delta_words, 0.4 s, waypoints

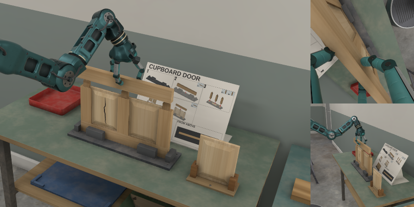R -81 607 1327, -1 100 1, -100 -1 -8, 63, tips 0 -58 152, 4 2 148, -49 29 152. Base. Camera 905, 3 46 89, 100 -7 0

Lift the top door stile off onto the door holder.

R left 21 down 87 near 48 tipnear 1 cw 1 close 15t500504500i485491488m510494500 B500500500
